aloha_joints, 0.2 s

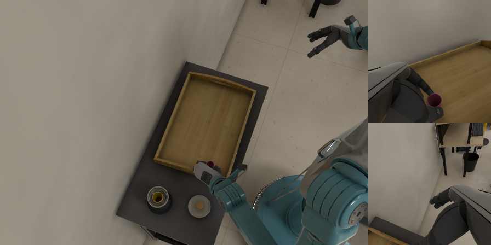R joints 8 18 -13 143 10 -101 105, 411 -169 278, 43 66 -62, 52 -74 -42, 96, tips 15 -12 123, 21 106 124, 4 106 125. L joints -25 25 2 114 -161 38 -129, 359 294 58, 25 -45 -86, -87 -49 0, 15, tips 15 -25 125, 15 -66 126, 7 -44 74. Torso joints 404. Base. Camera 91 559 1284, 34 -22 -92, -62 -78 -4
[-0.430, 0.440, 0.031, 1.989, -2.817, 0.660, -2.254, 0.16, 0.015, -0.025, 0.125, 0.015, -0.066, 0.126, 0.007, -0.044, 0.074, 0.137, 0.307, -0.233, 2.500, 0.174, -1.771, 1.839, 1.00, 0.015, -0.012, 0.123, 0.021, 0.106, 0.124, 0.004, 0.106, 0.125, 0.404, 0.000, 0.000, 0.000]

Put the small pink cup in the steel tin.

[-0.430, 0.440, 0.031, 1.989, -2.817, 0.660, -2.254, 0.00, 0.016, -0.033, 0.123, 0.017, -0.057, 0.123, 0.007, -0.044, 0.071, 0.137, 0.308, -0.233, 2.501, 0.174, -1.771, 1.839, 1.00, 0.015, -0.012, 0.123, 0.021, 0.106, 0.124, 0.004, 0.106, 0.125, 0.404, 0.000, 0.000, 0.000]
